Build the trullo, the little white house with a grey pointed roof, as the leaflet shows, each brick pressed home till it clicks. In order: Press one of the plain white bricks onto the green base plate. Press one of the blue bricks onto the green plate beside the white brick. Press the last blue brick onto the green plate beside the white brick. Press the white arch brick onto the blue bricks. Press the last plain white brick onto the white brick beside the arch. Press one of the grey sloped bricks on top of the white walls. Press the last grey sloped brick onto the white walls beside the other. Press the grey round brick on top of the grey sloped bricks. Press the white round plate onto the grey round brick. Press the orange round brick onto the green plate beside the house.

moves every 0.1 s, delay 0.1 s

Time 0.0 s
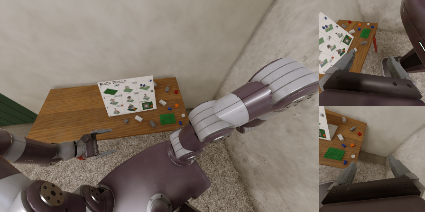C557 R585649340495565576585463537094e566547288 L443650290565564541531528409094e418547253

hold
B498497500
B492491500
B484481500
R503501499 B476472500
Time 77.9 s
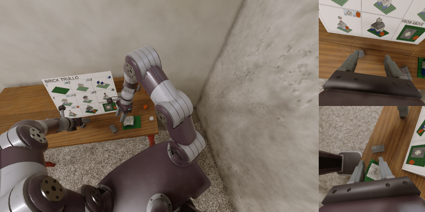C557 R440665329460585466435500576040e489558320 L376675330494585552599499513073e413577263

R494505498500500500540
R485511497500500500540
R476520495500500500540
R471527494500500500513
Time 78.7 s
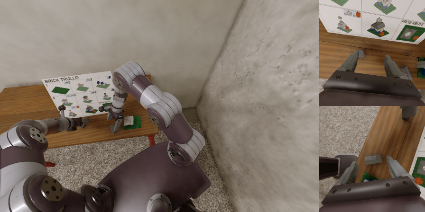C557 R423681325461585465435501576083e476573321 L377675330494585552599499513073e413577263

R494509495
hold
hold
hold
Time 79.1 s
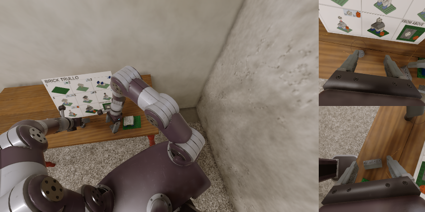C557 R421685324460585465435501576083e473577321 L376675330494585552599499513073e413577263

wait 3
R499504497
R497510496500501500500
R497515496
R499516497499501501500
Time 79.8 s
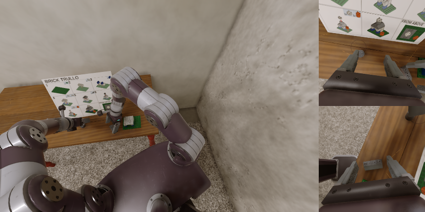C557 R420687323460585466435501576083e472579320 L376675330494585552599499513073e413577263

R500515498
R501511499
R501506499
hold
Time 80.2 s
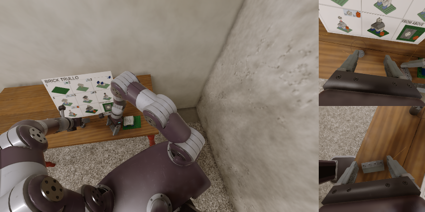C557 R419693322459584465436501577083e470584321 L376675330494585552599499513073e413577263

hold
hold
R500500500500500500460
R500500500500500500460
R501500500500500500460
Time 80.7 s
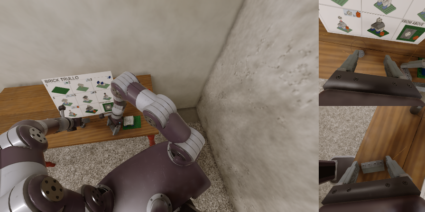C557 R419693322459584465436501577063e470584321 L376675330494585552599499513073e413577263

R501500499500500500490
R501496499500500500490
R501488499501500500490
R504479501501502500500
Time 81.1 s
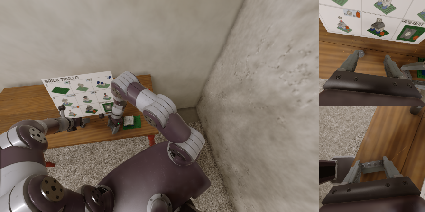C557 R419693322459584465436501577062e470584321 L376675330494585552599499513073e413577263

R510471504500505500500
R517470508500509500500
R524476511500513500500
R529483513499515500500
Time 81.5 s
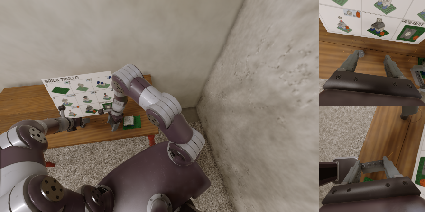C557 R423682324456585469442500582062e475573320 L376675330494585552599499513073e413577263

R530486514500516499500
R530490513500517499500
R531493513500517499500
R530497513500516500500
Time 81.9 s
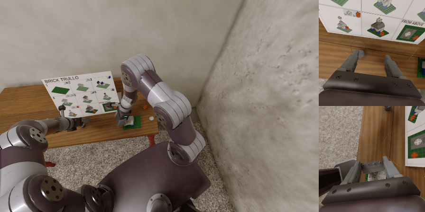C557 R435675330450585480463500593062e485564320 L376675330494585553599499513073e413577263

R529501513500515500500
R523506510501512499500
R513512506501507499500
R506512502500503500500
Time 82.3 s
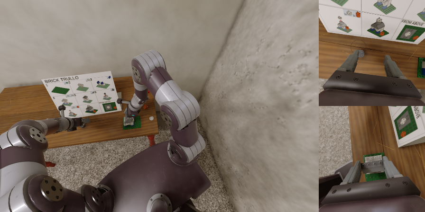C557 R446675336447585492484500599062e493562320 L376675330494585553599499513073e412577263

R502507501500501500500
hold
hold
hold
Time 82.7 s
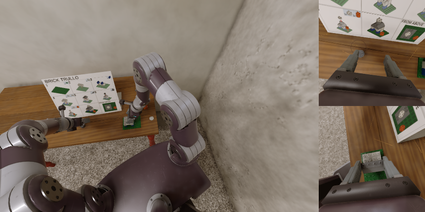C557 R448678337447585493487500599062e493564321 L376675330494585552599499513073e413577263

R501500499
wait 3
R500502500499500501500
R500504500499499501500
R500504499499499501500
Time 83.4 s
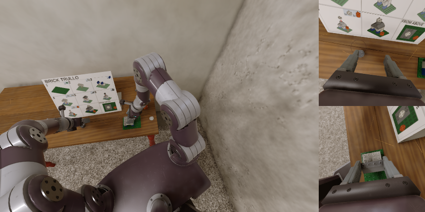C557 R448679337447584493487501599062e493565322 L376675330494585553599499513073e413577263

R500504499
R501504500
R501504500
R500503500498500499500
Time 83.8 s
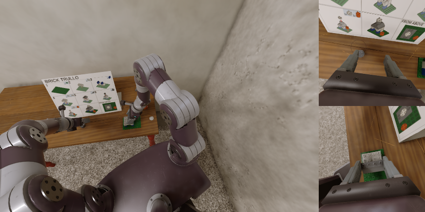C557 R448681337446584492486501599062e493567323 L376675330494585552599499513073e413577263

R500502500496500500500
R501501499498500503500
R501502499503500504500
R501502498506500501500
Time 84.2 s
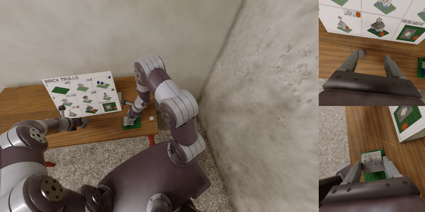C557 R448681337444582490486503599062e493568325 L376675330494585552599499513073e413577263

R501503498505500497500
R500504498501500494500
R500506499498500494500
R500507499497500498500
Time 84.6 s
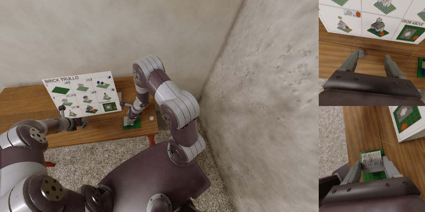C557 R448682337448585494486499599062e492567323 L376675330494585553599499513073e413577263

R501509499498500502500
R501511499499500503500
R501511499
hold
